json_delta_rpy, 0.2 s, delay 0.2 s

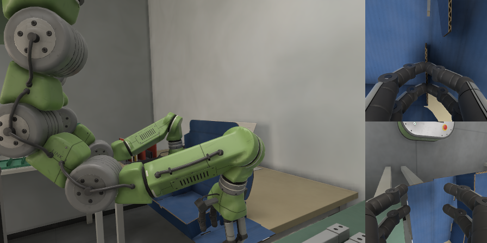R 413 -269 56, 0 37 -93, -4 93 37, 53, tips 18 -34 147, 18 34 147, -18 34 146, -18 -34 146. L 539 146 59, 11 0 -99, -5 100 0, 0, tips 18 3 146, 18 -6 147, -18 -3 146, -18 7 145. Base. Camera 58 -738 388, 49 87 -7, 87 -50 -4

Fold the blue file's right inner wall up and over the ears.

{"right": {"position": {"x": -0.5, "y": 6.5, "z": -17.6}, "rotation": {"roll": 0.2, "pitch": 0.3, "yaw": 0.0}}}
